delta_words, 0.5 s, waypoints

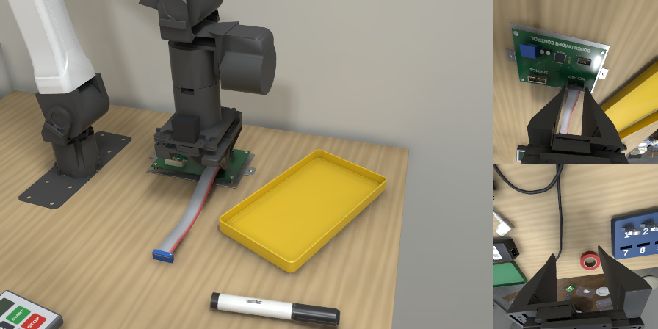R -152 320 -40, -6 100 -2, 32 4 95, 75. L -50 405 606, 1 100 0, 95 -1 -30, 33. Camera 1235, -1 56 83, 100 1 0

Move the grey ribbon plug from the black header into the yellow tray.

L left 1 up 7 tipleft 1 close 19
